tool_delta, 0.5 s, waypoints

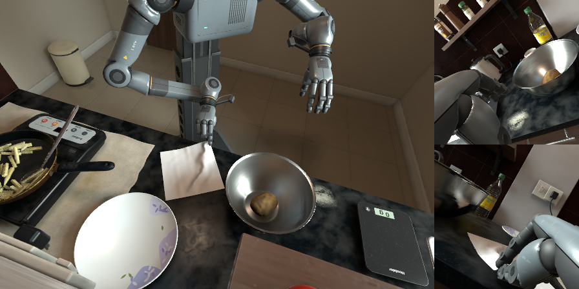R 17 680 562, 4 79 -61, -22 -58 -78, 0, tips 14 40 124, 24 50 125, 6 44 66, -13 42 59. L 333 486 595, -1 97 -26, 2 26 97, 96, tips 17 13 122, 29 -106 123, 6 -107 125, -18 -107 121. Camera 1577, 6 78 63, 100 -7 0

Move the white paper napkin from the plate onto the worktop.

R503479489502503496500t503508498i499492497m500500500r500500500 L500500500t500500500m500500500r500500500
